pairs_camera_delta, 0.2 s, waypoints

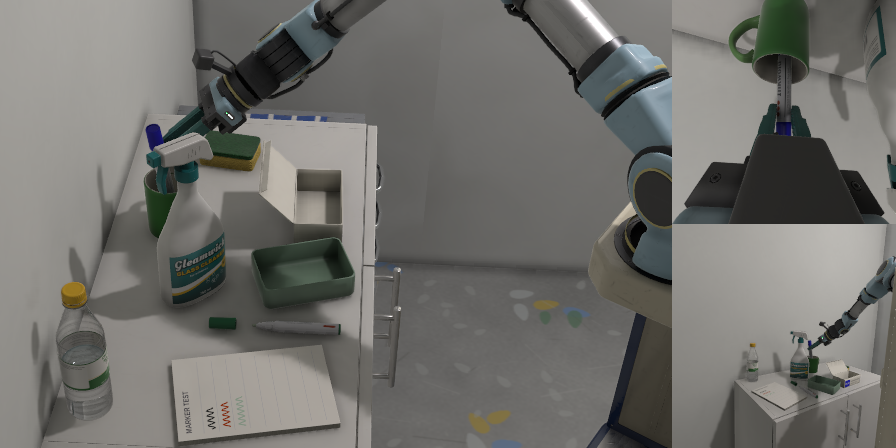R -263 -107 1683, -78 58 23, 22 60 -77, 21. Camera 1109, 3 -79 -61

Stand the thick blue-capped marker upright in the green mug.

position x=-1 y=+23 z=+17 rotation rx=+0.1 ry=+0.0 rz=+0.0 grip=-6
